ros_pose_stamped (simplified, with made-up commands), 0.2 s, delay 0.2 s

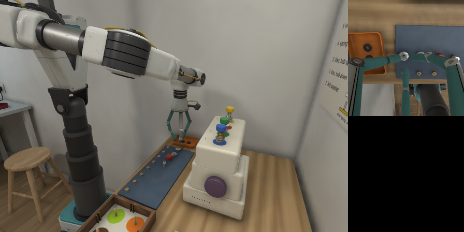R 473 96 81, 0 0 -100, -66 -75 0, 25, tips 0 -19 199, 17 9 199, -16 9 199. Base. Camera 615 -671 500, -20 91 -36, 98 22 1
pose: {position: {x: 0.4728, y: 0.0957, z: 0.0813}, orientation: {x: 0.936, y: -0.353, z: -0.001, w: 0.002}}
gripper: {position: 0.0247}
thumb: {thumb_x: 0.0000, thumb_y: -0.0186, thumb_z: 0.1994}
index: {index_x: 0.0166, index_y: 0.0092, index_z: 0.1995}
middle: {middle_x: -0.0165, middle_y: 0.0090, middle_z: 0.1995}
base: {forward: 0.0000, left: 0.0000, turn_left: 0.000}

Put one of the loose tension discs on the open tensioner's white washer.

pose: {position: {x: 0.4665, y: 0.1024, z: 0.0523}, orientation: {x: 0.936, y: -0.353, z: -0.001, w: -0.001}}
thumb: {thumb_x: 0.0000, thumb_y: -0.0188, thumb_z: 0.1994}
index: {index_x: 0.0160, index_y: 0.0093, index_z: 0.1991}
middle: {middle_x: -0.0159, middle_y: 0.0093, middle_z: 0.1997}
